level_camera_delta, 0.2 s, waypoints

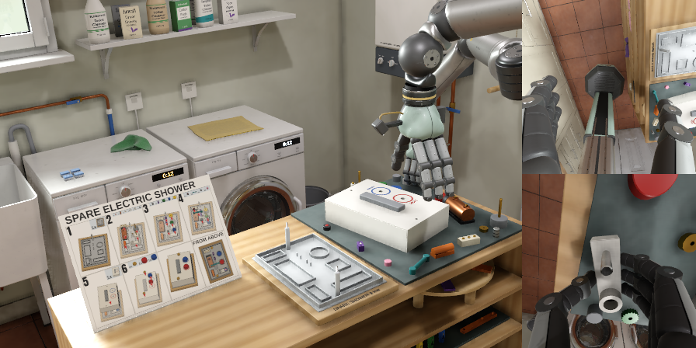R 494 858 1931, -2 100 -3, -60 -4 -80, 27, tips 0 -23 144, 23 21 146, 0 21 146, -23 21 146. L 269 465 1063, 0 100 0, -31 0 95, 126, tips 0 76 145, 23 -74 147, 0 -74 147, -23 -74 147. Base. Camera 903, -2 38 92, 100 6 0

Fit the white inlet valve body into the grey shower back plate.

R495457489500497500485t500519493i500490497m500490497r500490497 L501500499500500500500 B500500500
